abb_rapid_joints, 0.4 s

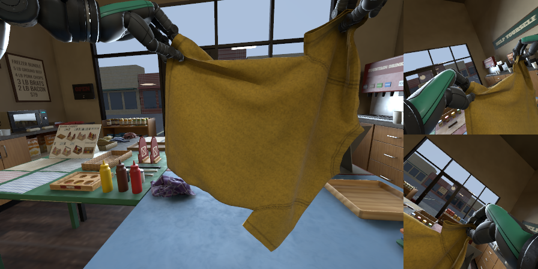R joints 130 49 -56 101 52 -75 43, 574 -193 555, 79 6 -61, 61 5 79, 0, tips 15 43 122, 21 55 125, 4 54 124, -13 51 121, -28 52 109. L joints 110 45 -37 98 82 -58 29, 559 99 522, 48 -64 -60, -60 26 -76, 0, tips 14 -45 122, 22 -53 126, 4 -54 124, -13 -49 122, -27 -51 109. Torso joints 141. Base. Head 8 -4. Camera 217 12 431, 97 14 -19, 13 -99 -4
T_ROB_R: MoveAbsJ [130.1,49.4,-55.8,101.1,52.3,-75.1,42.8], vmax, fine, tool0;
T_ROB_R: g_MoveTo 0.0;
T_ROB_R: Set_thumb [14.6,43.4,122.3];
T_ROB_R: Set_index [21.5,55.5,125.5];
T_ROB_R: Set_middle [3.6,54.3,123.9];
T_ROB_R: Set_ring [-12.7,51.0,121.5];
T_ROB_R: Set_little [-27.9,52.5,109.3];
T_ROB_L: MoveAbsJ [109.7,44.8,-37.5,97.7,81.6,-58.0,29.2], vmax, fine, tool0;
T_ROB_L: g_MoveTo 0.0;
T_ROB_L: Set_thumb [14.4,-44.8,121.8];
T_ROB_L: Set_index [21.7,-53.3,125.6];
T_ROB_L: Set_middle [4.2,-54.4,124.3];
T_ROB_L: Set_ring [-12.5,-49.0,121.9];
T_ROB_L: Set_little [-27.2,-50.7,109.1];
Set_torso [141.0];
Set_base [0.0,0.0,0.0];
Set_head [8.0,-4.1];

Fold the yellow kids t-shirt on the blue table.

T_ROB_R: MoveAbsJ [131.2,50.0,-57.4,101.2,52.6,-74.7,43.4], vmax, fine, tool0;
T_ROB_R: Set_thumb [17.4,57.4,116.3];
T_ROB_R: Set_index [20.4,45.7,121.7];
T_ROB_R: Set_middle [3.8,52.2,123.0];
T_ROB_L: MoveAbsJ [113.1,44.1,-39.3,97.9,76.3,-60.0,32.8], vmax, fine, tool0;
T_ROB_L: Set_thumb [17.3,-56.5,116.7];
T_ROB_L: Set_index [20.2,-41.2,120.5];
T_ROB_L: Set_middle [3.8,-51.1,122.7];
T_ROB_L: Set_little [-27.0,-50.7,109.1];
Set_base [0.0,0.1,0.0];
